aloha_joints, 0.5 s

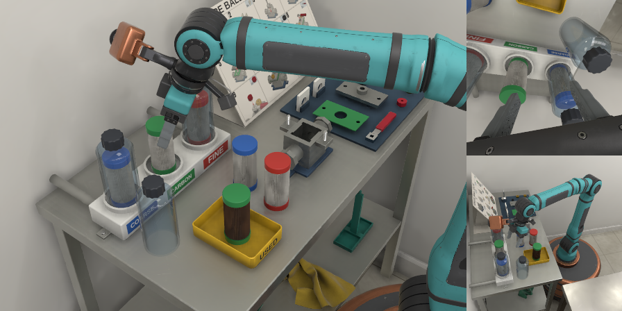R joints -40 -9 98 0 70 -2, 505 369 1079, 27 23 -93, -66 75 -1, 74. Camera -322 812 1815, 61 -44 -66, -60 -80 -2
[-0.691, -0.162, 1.715, 0.006, 1.220, -0.033, 0.67]

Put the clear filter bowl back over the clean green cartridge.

[-0.858, -0.010, 1.548, 0.001, 1.582, -0.004, 0.67]
